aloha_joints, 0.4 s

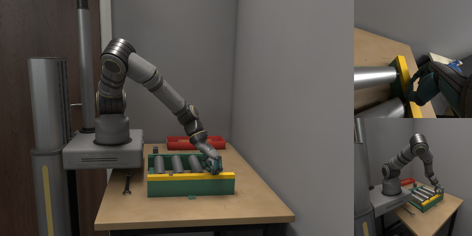R joints 84 48 64 130 66 -50 -68, 413 -197 76, 0 1 -100, 61 -79 -1, 3, tips 15 27 90, 15 48 93, 6 37 56. Torso joints 579. Base. Camera 202 -1097 465, 10 97 -21, 100 -10 1
[1.465, 0.832, 1.117, 2.267, 1.150, -0.881, -1.189, 0.03, 0.015, 0.027, 0.090, 0.015, 0.048, 0.093, 0.006, 0.037, 0.056, 0.579, 0.000, 0.000, 0.000]

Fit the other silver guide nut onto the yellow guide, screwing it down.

[1.092, 1.013, 1.054, 1.879, 1.656, -1.514, -0.535, 0.00, 0.016, 0.040, 0.083, 0.018, 0.032, 0.082, 0.006, 0.037, 0.055, 0.579, 0.000, 0.000, 0.000]
